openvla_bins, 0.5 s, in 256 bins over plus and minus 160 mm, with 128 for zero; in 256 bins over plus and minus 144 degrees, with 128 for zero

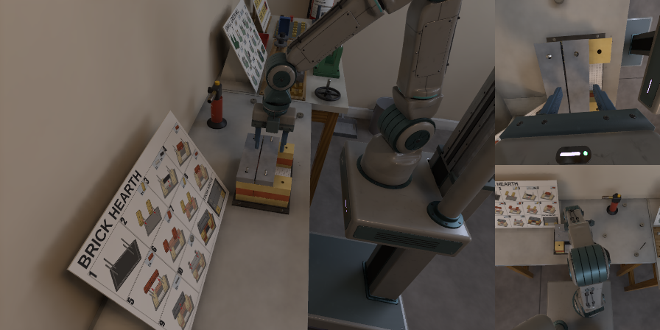R 63 -55 871, -6 73 68, 99 14 -6, 59. Base. Camera 683, 6 -73 -68

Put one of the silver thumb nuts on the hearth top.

128 106 140 130 107 109 131 128 128 128
